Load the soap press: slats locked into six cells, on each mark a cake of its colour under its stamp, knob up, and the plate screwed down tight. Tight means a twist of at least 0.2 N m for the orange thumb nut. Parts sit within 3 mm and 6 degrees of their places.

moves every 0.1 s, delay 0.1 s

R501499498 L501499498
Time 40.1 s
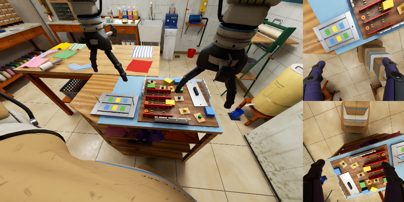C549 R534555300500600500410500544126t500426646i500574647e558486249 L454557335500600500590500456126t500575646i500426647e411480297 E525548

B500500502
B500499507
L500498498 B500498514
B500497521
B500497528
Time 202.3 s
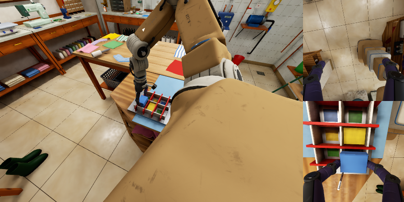C550 R483617349500600500458500409057t500463646i500537647e521507354 L385556195500600500551500586126t500575646i500426647e418479149 E440550

R502503497t500507499i500490499
R501503498t500506499i500491499
R501503499t500505499i500491499
R501503499i500492499
R500503499
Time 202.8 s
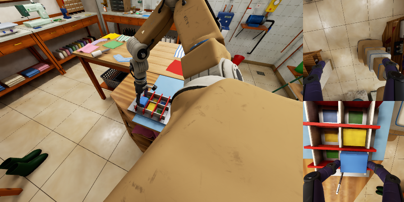C550 R483619349501600500459500409058t500463646i500538647e520508355 L385556195500600500551500586126t500575646i500426647e418479149 E440550

R500503499i500493499
R501503499t500505499
R501502499
Rt500504500i500493499
hold
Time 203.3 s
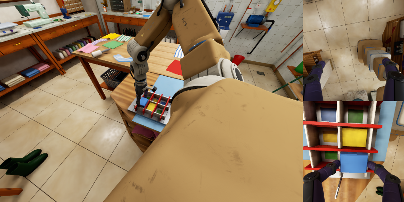C550 R483621349501600500459500409059t500463646i500538647e519509355 L385556195500600500551500586126t500575646i500426647e418479149 E440550

R501499499
Ri500494499
Rt500504499i500495499
Rt500501500i500498500
Rt500499500i500501500
Rt500497500i500503500
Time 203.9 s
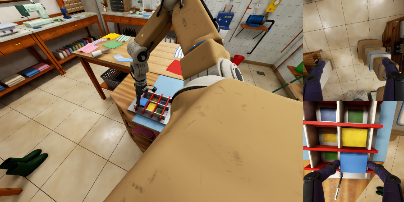C550 R483622349501600500459500409059t500462646i500538647e519510355 L385556195500600500551500586126t500575646i500426647e418479149 E440550

Rt500497500
hold
R501498499
R503494501
R506488503
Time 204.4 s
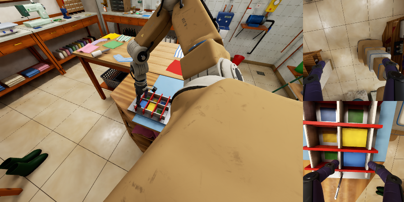C550 R483622349501600500459500409065t500459646i500541647e519510355 L385556195500600500551500586126t500575646i500426647e418479149 E440550

R517486511
R530487520501499500500
R542492526
R548496527
R552498524500499500500
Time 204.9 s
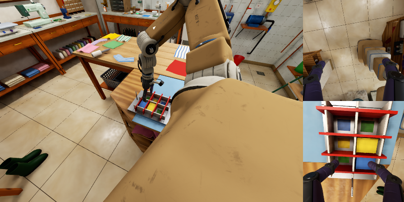C550 R495616357500600500460500408066t500459646i500541647e535508355 L385556195500600500551500586126t500575646i500426647e418479149 E440550

R554499519500498499500e550508491
R556499513501498499500e541497485
R557499509501498499500e531485481
R558498506e524479479
R559498503501499499500
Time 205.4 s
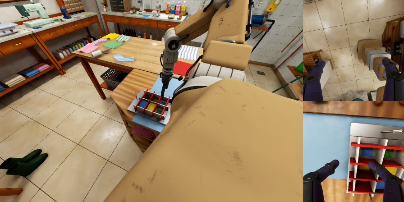C550 R521617365500600500463500407066t500459646i500541647e559509349 L385556195500600500551500586126t500575646i500426647e418479149 E440550

R559498502501499499500
R559499501500499499500
R558499503500498500500
R558498507
R553499510
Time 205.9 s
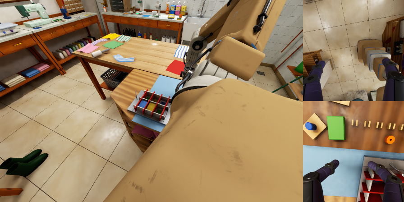C550 R551617368500600500465500406066t500459646i500541647e568501339 L385556195500600500551500586126t500575646i500426647e417479149 E440550

R546501510500499499500
R532504507
R519506503
R509504500
R503501499
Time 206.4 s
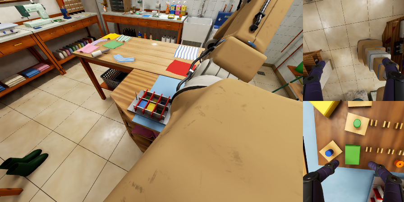C550 R571619372500600500467500406066t500459646i500541647e571502337 L384556195500600500551500586126t500575646i500426647e417479149 E440550

hold
hold
R500505499i500499500
R499512500t500504499i500494499
R499519500t500501500i500499500
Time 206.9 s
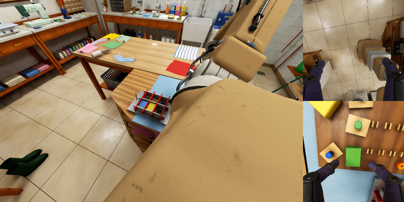C550 R572620372500600500467500406066t500459646i500541647e571504338 L385556195500600500551500586126t500575646i500426647e417479149 E440550

R499522500t500506499i500492499
R499520499t500500501i500501500
R500514499
Ri500503501
R500500499t500499500
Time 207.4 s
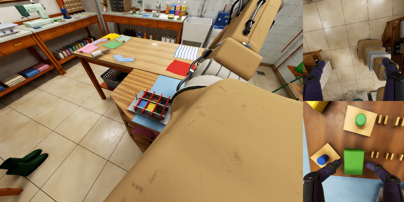C550 R572631372500600500467500406059t500462646i500537646e571512342 L385556195500600500551500586126t500575646i500426647e417479149 E440550

hold
hold
Rt500505500i500495500
hold
Rt500505500i500495500
Rt500506500i500495500
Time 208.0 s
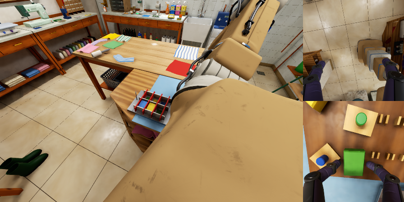C550 R571631373500600500467500406055t500464647i500536647e571512343 L385556195500600500551500586126t500575646i500426647e417479149 E440550

Rt500506500i500495500
Rt500506500i500495500
Rt500506500i500494500
Rt500504499i500495499
Rt500508497i500488497
Rt500513495i500481494
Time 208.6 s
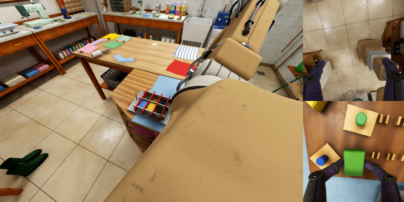C550 R571631373500600500467500406043t500471647i500531647e571512343 L385556195500600500551500586126t500575646i500426647e417479149 E440550

R500498498t500514496i500479494
R500492498t500514496i500479494
R500483499501499500500
R496471498500497500500
R490464497500494500500
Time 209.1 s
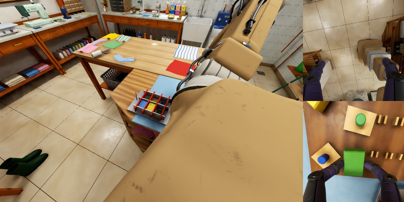C550 R571628373500600501467501406041t500472646i500530647e571509341 L385556195500600500551500586126t500575646i500426647e417479149 E440550

R476466496500487500500
R462475495500480500500
R450483494499474500500
R446489494499472500500
R443493493500470501500
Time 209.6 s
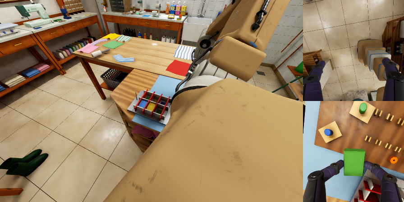C550 R556615371501600501494501400041t500472646i500530647e566499338 L384556195500600500551500586126t500575646i500426647e417479149 E440550

R443496493500469501500
R441497492500469501500
R442498492500470500500
R440498493500469500500e467509519
R442498494500469501500e462505516
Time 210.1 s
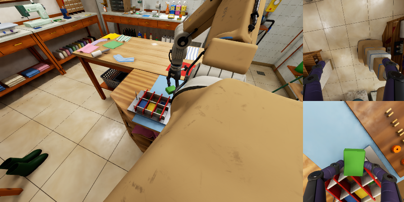C550 R527613368501600501547500412041t500472646i500530647e555500346 L385556195500600500551500586126t500575646i500426647e418479149 E440550

R442499493500470501500
R445499493500472501500
R452500494500475501500
R460502495500479501500
R474505496500486501500
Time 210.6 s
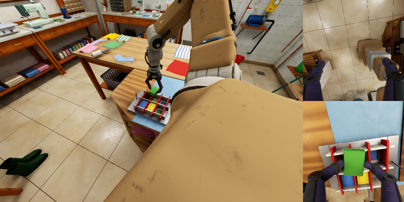C550 R499614366501600500584499446041t500472646i500530647e534502352 L385556195500600500551500586126t500575646i500426647e418479149 E440550

R486507497500492502500
R495505498
hold
hold
R501498499500500500500
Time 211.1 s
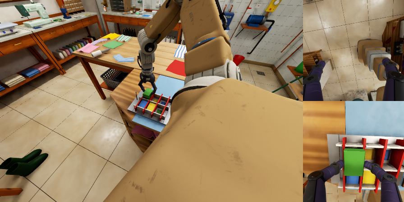C550 R491617365500600500591500458041t500472646i500530647e526504353 L385556195500600500551500586126t500575646i500426647e418479149 E440550

Rt500512497i500481495
R501500499t500510498i500485496
R500503499t500508498i500488497
R500504499t500506499i500490498
R500504499t500506499i500491498
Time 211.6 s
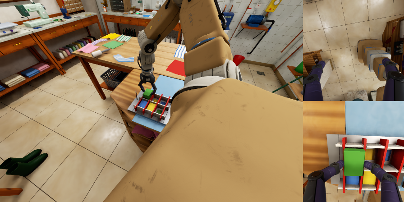C550 R491618365500600500591500458042t500471646i500530647e526504353 L385556195500600500551500586126t500575646i500426647e418479149 E440550

R500504499500500500500t500505499i500492498
R501504499i500493498
R501503499t500505499
R501503499500500500500i500493499
R500502499
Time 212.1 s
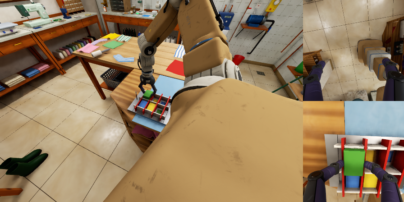C550 R491621365500600500591500458043t500471646i500530646e524506354 L385556195500600500551500586126t500575646i500426647e418479149 E440550

Ri500494499
Rt500504499
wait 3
R501499499t500503499i500495499
Rt500501500i500498500
Rt500499500i500501500
Rt500497500i500503500
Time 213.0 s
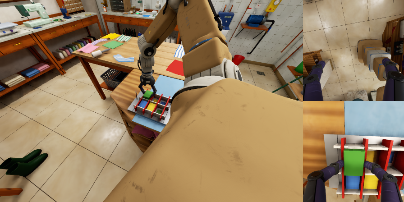C550 R491622365500600500591500458044t500470646i500531647e524507355 L385556195500600500551500586126t500575646i500426647e418479149 E440550

Ri500503500
Rt500497500i500502500
Ri500501500
R501493499
R503486499i500499500
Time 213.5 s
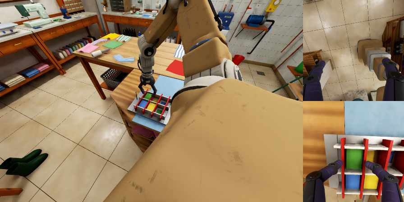C550 R491622365500600500591500458050t500467646i500533647e524507355 L385556195500600500551500586126t500575646i500426647e418479149 E440550

R510478501500502500500
R520472505500504500500
R531473509500506500500
R540477512500507499500
R547484513500509499500
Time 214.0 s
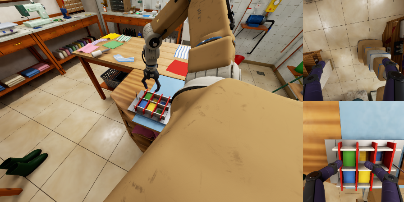C550 R498611368499600500589501454050t500466646i500533647e535501352 L385556195500600500551500586126t500575646i500426647e418479149 E440550

R551489514500510499500e535495489
R553494515500510499500e532495488
R554496515500510499500e526497489
R554498515500510499500e523498490
R553498515500510499500e519499491
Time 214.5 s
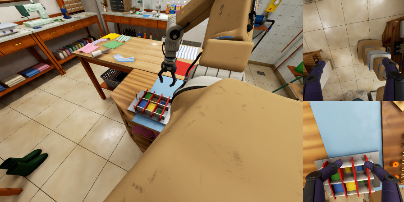C550 R524607375500600500580500440050t500466646i500533647e553498345 L385556195500600500551500586126t500575646i500426647e418479149 E440550

R554498515501510499500e516500492
R553498515501510499500
R553498515500510499500
R554498515500510500500
R553499515501510500500
